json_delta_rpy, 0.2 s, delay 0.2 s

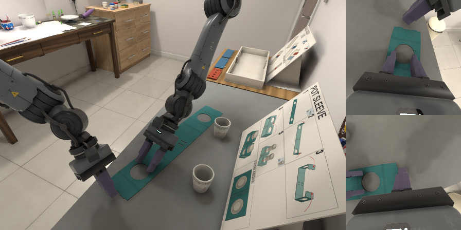R 227 -293 27, 58 0 -82, 0 -100 -1, 0. L 226 -163 21, 0 -73 -68, -100 0 0, 40. Base. Camera 523 -430 513, -48 64 -60, 77 63 5

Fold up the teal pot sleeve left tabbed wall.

{"right": {"position": {"x": -0.6, "y": 0.6, "z": -1.4}}}
